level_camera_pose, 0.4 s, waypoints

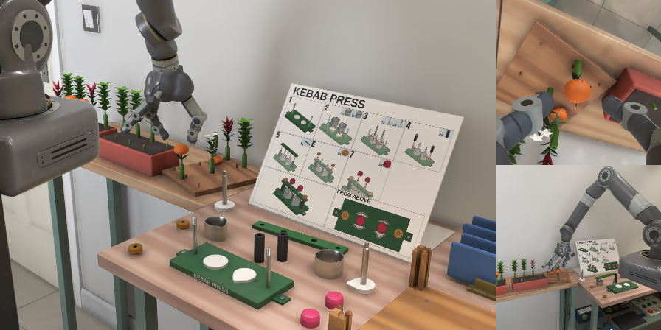R -165 443 1429, 9 97 24, -94 0 35, 51, tips 0 -38 176, 30 125 157, 0 36 178, -30 124 158. Camera 583, 0 34 94, 100 -1 0
R459611607509597524406500535051t500500500i500500500m500500500r500500500

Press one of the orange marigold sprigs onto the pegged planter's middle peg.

R460617610509597524406500535051t500499500r500501500
